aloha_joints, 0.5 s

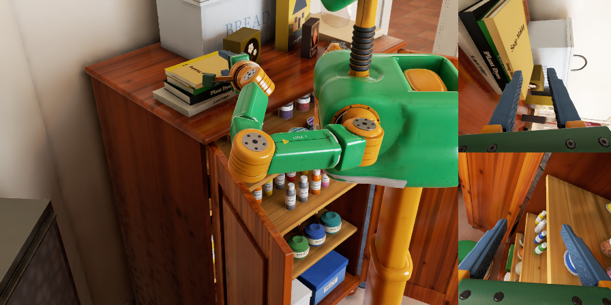R joints -58 -6 77 102 112 -106 51, 73 -263 1027, 71 50 -49, 68 -68 29, 80. L joints 96 29 -77 126 -132 37 148, 342 -139 1316, 36 -91 -20, 10 -18 98, 36. Torso joints 941. Camera 255 989 1814, 6 -83 -56, -100 -6 -3
[1.670, 0.499, -1.347, 2.198, -2.304, 0.645, 2.579, 0.45, -1.012, -0.105, 1.336, 1.774, 1.950, -1.847, 0.898, 1.00, 0.941]

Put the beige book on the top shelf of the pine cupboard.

[1.199, 0.619, -1.314, 2.196, -2.538, 0.263, 2.316, 0.45, -1.013, -0.106, 1.340, 1.776, 1.952, -1.848, 0.900, 1.00, 0.941]
